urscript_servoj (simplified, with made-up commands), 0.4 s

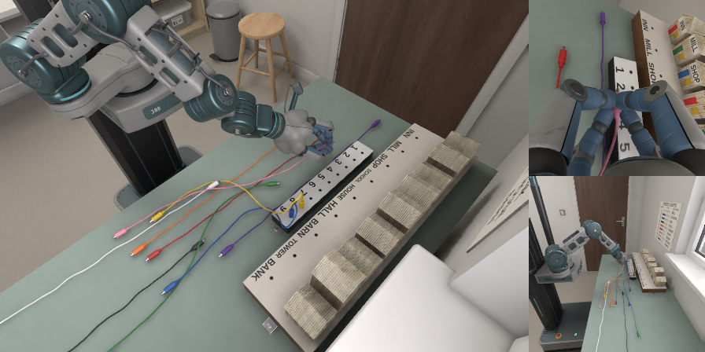R joints 76 -99 52 95 -28 -13 69, 573 208 822, 42 67 -61, 79 -60 -11, 8, tips 0 -11 153, 8 0 152, 0 17 155, -16 0 156. Torso joints 553. Camera 841 -270 1404, -43 41 -80, 74 68 -5
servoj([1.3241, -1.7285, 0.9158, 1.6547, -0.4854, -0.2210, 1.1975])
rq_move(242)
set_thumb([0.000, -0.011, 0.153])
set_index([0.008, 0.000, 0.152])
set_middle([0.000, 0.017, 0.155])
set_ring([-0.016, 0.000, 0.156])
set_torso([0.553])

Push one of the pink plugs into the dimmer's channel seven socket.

servoj([1.2760, -1.6802, 0.8678, 1.6273, -0.4838, -0.0455, 1.1653])
rq_move(255)
set_thumb([0.000, 0.000, 0.147])
set_index([-0.009, 0.000, 0.140])
set_middle([0.000, -0.009, 0.139])
set_ring([0.011, 0.000, 0.138])
